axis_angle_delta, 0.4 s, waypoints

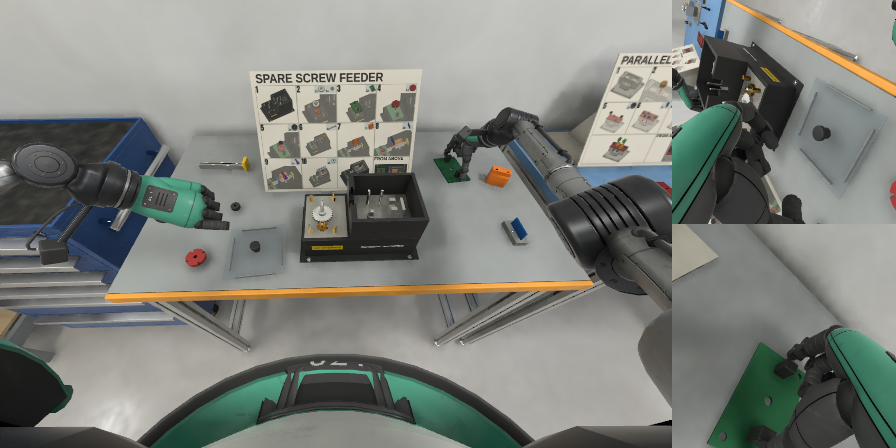R 682 -367 924, 0 -2 -100, 99 17 0, 68, tips 15 -9 124, 15 103 125, 6 43 74, -10 40 66, -22 39 59. L 377 257 1029, 46 1 -89, 18 98 10, 30, tips 16 -16 107, 16 -78 107, 6 -43 74, -10 -40 66, -21 -39 59. Base. Head 0 52. Camera 86 0 1415, 60 0 -80, 0 -100 0

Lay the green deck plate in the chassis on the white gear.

right position: 0.0 0.0 0.0; gripper: 6.8; thumb: 0.0 0.0 0.0; index: 0.0 0.0 0.0; middle: 0.0 0.0 0.0; ring: 0.0 0.0 0.0; little: 0.0 0.0 0.0
left position: -2.0 6.9 -7.3; rotation: -0.08 0.63 -0.78 18.6; gripper: 3.0; thumb: 0.0 0.0 0.0; index: 0.0 0.0 0.0; middle: 0.0 0.0 -0.1; ring: 0.0 0.0 0.0; little: 0.0 -0.1 0.0
base: 0.0 0.0 0.0
